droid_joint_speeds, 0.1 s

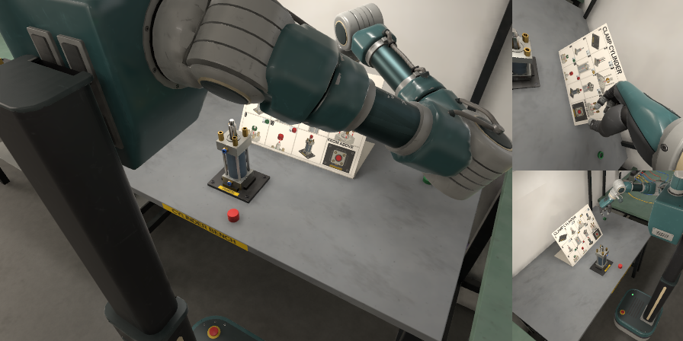R joints 39 50 -46 118 53 -73 7, 488 -127 292, -1 -14 -99, 73 68 -10, 11, tips 15 28 124, 15 65 126, 7 43 74, -10 40 66, -22 39 60. Torso joints 900. Base. Camera -253 -393 771, 61 42 -67, 52 -85 -6

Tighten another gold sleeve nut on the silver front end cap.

[-0.13, -0.38, -0.09, 0.14, -0.09, -0.02, 0.47, 0.88, 0.000, 0.000, 0.000, 0.000, 0.000, 0.000, 0.000, 0.000, 0.000, 0.000, 0.000, 0.000, 0.000, 0.000, 0.000, 0.000, 0.000, 0.000, 0.00]
